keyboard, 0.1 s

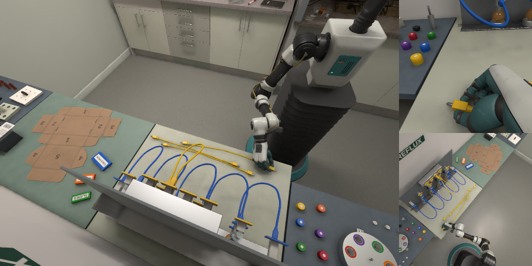R 323 845 369, 53 75 -40, -55 -5 -83, 5, tips 16 32 125, 15 60 126, 7 43 74, -10 40 66, -21 39 59. Base. Camera 1679, -3 82 57, 100 4 0

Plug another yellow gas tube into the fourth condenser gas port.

> r5 x5 thumb 1 7 -3 index 1 -7 -4 middle 0 0 -2 ring 0 0 -2
